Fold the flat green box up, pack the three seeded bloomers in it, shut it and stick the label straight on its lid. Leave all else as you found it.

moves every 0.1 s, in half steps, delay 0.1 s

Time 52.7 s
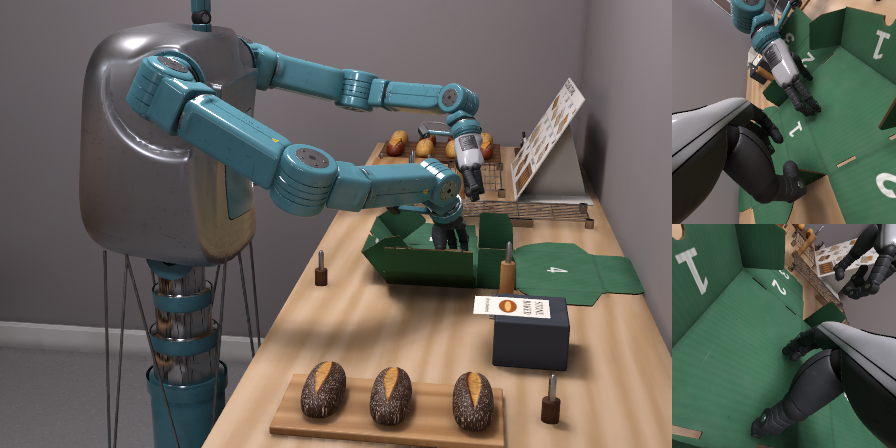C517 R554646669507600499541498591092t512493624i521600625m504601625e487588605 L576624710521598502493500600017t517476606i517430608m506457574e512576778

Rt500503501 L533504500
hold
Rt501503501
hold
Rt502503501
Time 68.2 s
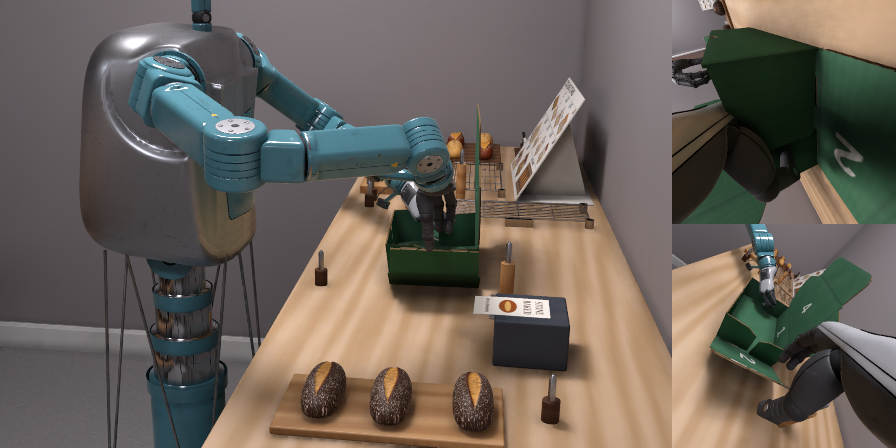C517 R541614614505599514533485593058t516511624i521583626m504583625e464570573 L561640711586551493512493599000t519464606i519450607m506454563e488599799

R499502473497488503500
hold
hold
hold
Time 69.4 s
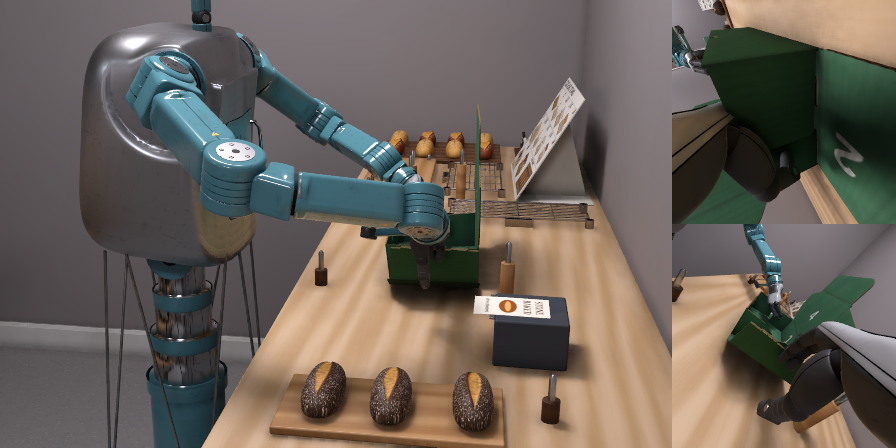C517 R538628617510592537524462589057t516511624i521583626m504582625e462581575 L561640711586551493512493599000t519464606i519450607m506454563e488599799

R496506566512492497500
R497506565512490497500
R497506565512490497500
R498502563515490496500
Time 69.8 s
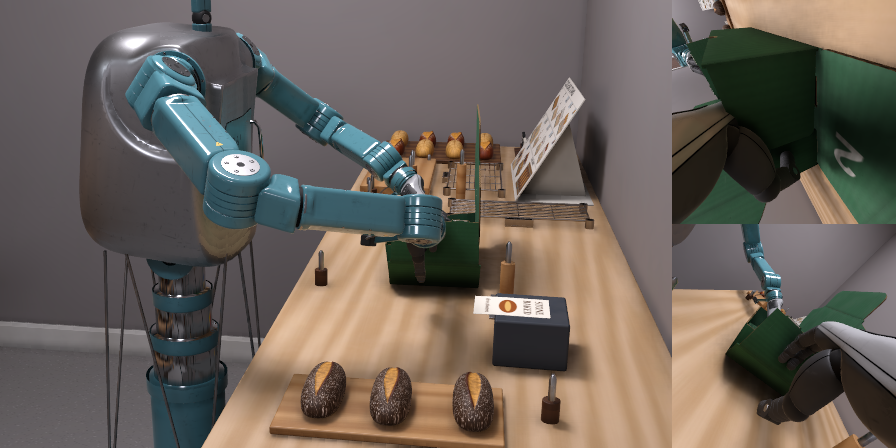C517 R537629631510588547517452586058t516511624i521583626m504583625e463586578 L561640711586551493512493599000t519464606i519450607m506454563e488599799

R498504558518488495500m501501500
R498504554520484496500e521520527
R498504554517484497500m500500501
R501502555511488496500m500499500
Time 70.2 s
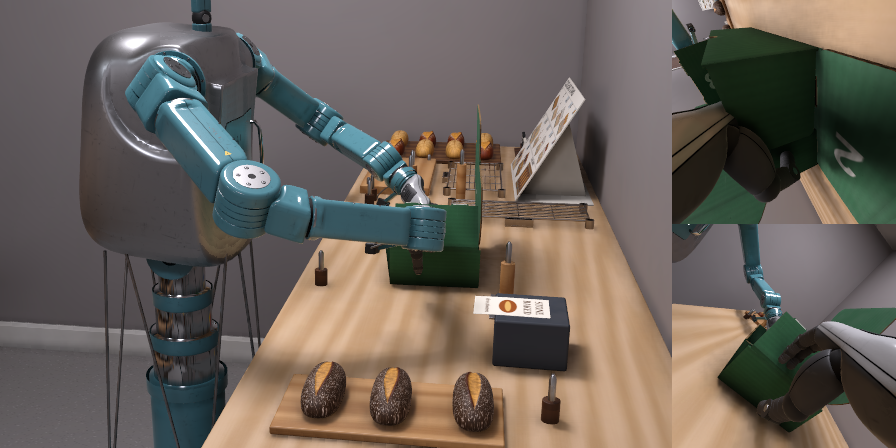C517 R537629643508580559507441580057t516511624i521582625m505584625e467591583 L561640711586551493512493599000t519464606i519450607m506454563e488599799

R501502555498494499500i501502500
R503500556487500500500i501503500m500501500
R503504556477506498500i500504500m499503501 L502512501498500495500
R502512554470512498500i500503500 L502510501499500493500
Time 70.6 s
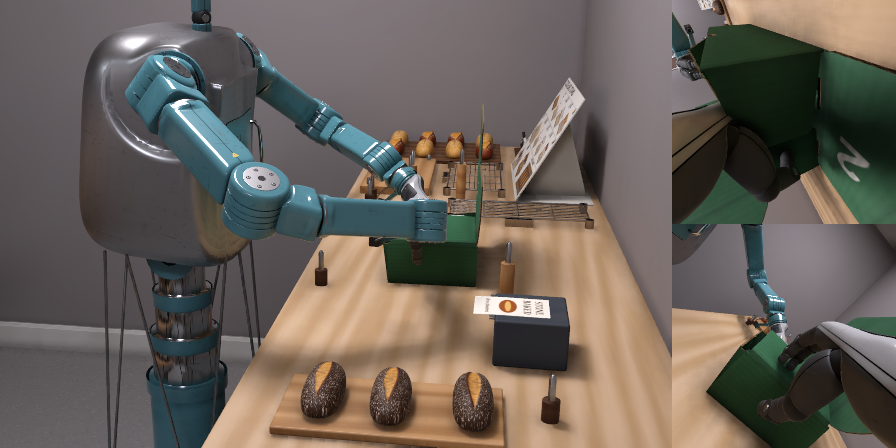C517 R537629654508584554505446584057t516510624i521584625m504581624e469591585 L561640711587550493512493599000t519464606i519450607m506454563e488599799

R501512538465514495500i499500500e507464484 L502508501500500491500
R500510520463510494500i500499500m500502501 L504506502500502491500
R500512511464508492500
R500514511465506491500
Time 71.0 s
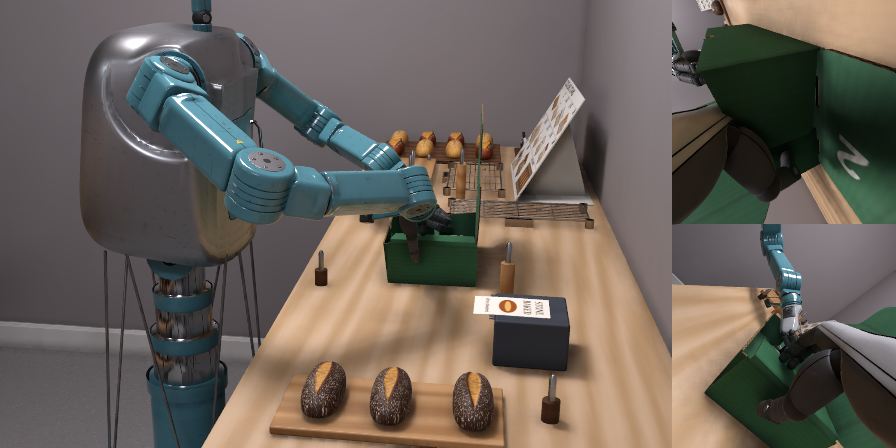C517 R537631659516594530511469594059t516510624i521584625m504585626e472583582 L561639712588548493512492599000t519464606i519450607m506454563e487600799

R499510508472506489500m500499499 L503508499498500495500
R500508504480504491500m500498499
hold
R502504501496500498500
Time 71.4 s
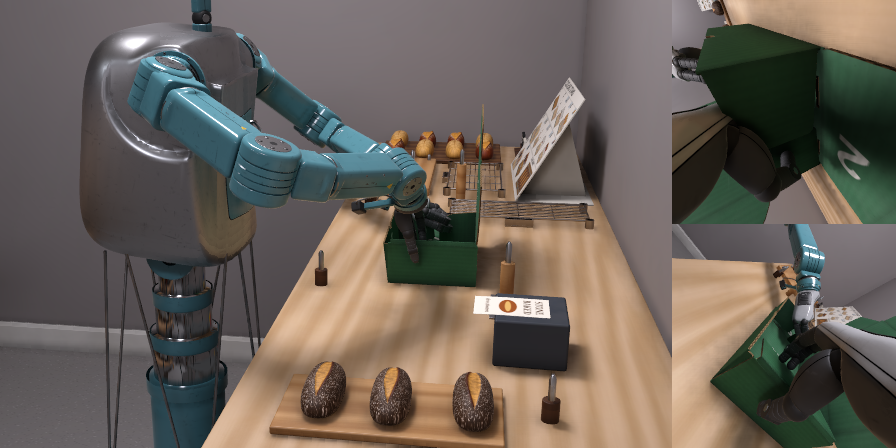C517 R537633659522596515512482598058t516510624i521584625m504584625e473578582 L561639711588548493512493599000t519464606i519450607m506454563e487600799

hold
hold
R502508501496500498500t500503500m500497500
R504514502493502497500t500505500m500495500
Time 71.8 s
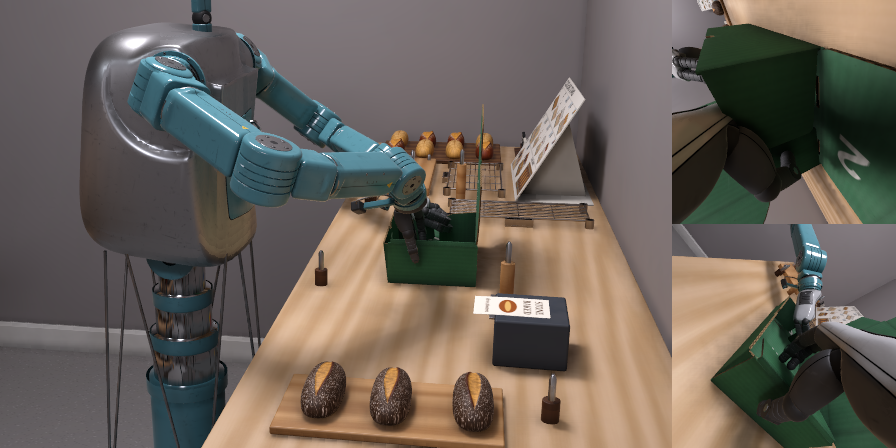C517 R537634659523596513512484598057t516511624i521583625m504583625e474578582 L561639711588548493512493599000t519464606i519450607m506454563e487600799

R504516506488502497500
R503514508488502497500t499504500m500499500
R500516504489502495500t499504500m500501500
R500516500491502496500t499500500i500499500m501500500
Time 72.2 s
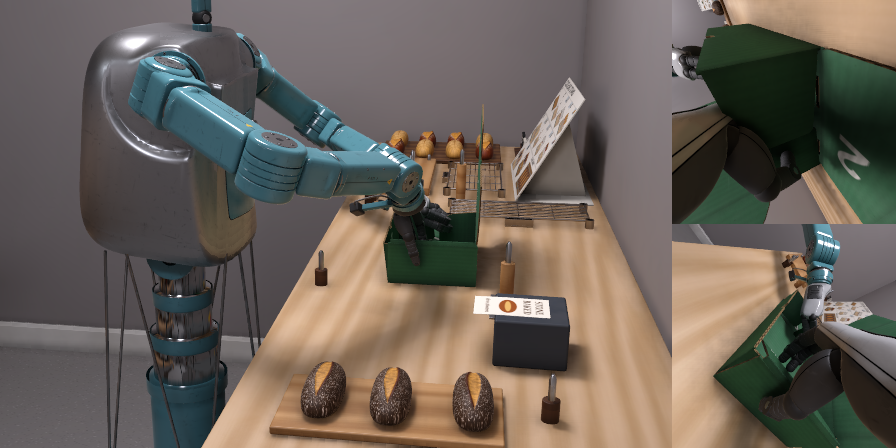C517 R537636660526596505513491599051t515515624i521583625m504580625e475577583 L561639711588548493512493599000t519464606i519450607m506454563e487600799

R501516498491502496500t501505500i500495500m500497500e505490502
R502516496489502495500t501505499m500497500
R500518496488502497500t501506499i500495500m500497500
R498520495490502498500t500505499i500496500m500497500
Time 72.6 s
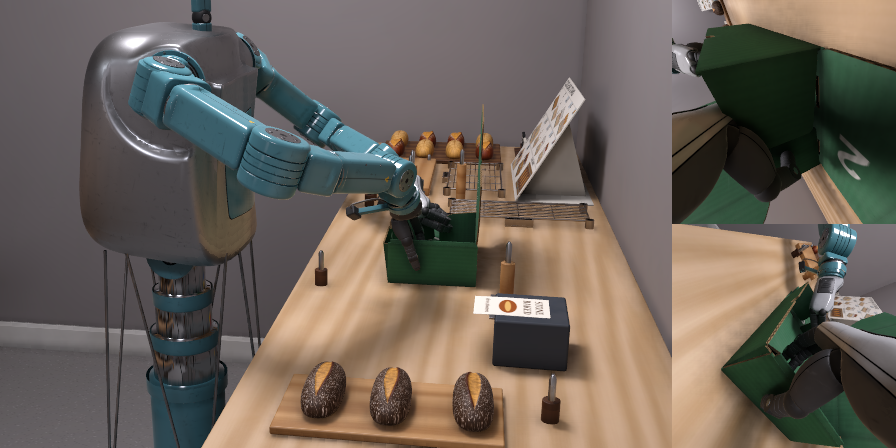C517 R537640659529596498514498599043t515520624i521579625m504577625e476576584 L561639711588548493512493599000t519464606i519450607m506454563e487600799

R500518496t500504500i500496500m500497500
R501516494t500504500i500496500m500497500
R499516493i500496500m500497500
R500514491t500504500i500496500
